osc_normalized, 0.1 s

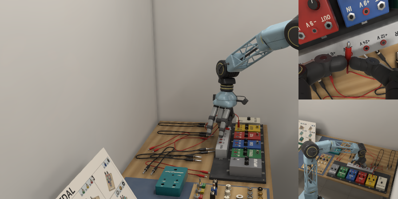R 633 -154 100, 3 8 -100, 22 97 9, 2, tips 0 -14 159, 30 95 176, 0 11 160, -30 94 176. Base. Camera 241 1500 722, 41 -87 -27, -91 -41 -5

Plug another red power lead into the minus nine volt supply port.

[0.067, 0.006, 0.021, 0.014, -0.099, 0.060, 1.00, 0.000, 0.000, 0.000, 0.000, 0.000, 0.000, 0.000, 0.000, 0.000, 0.000, 0.000, 0.000, 0.000, 0.000, 0.000]
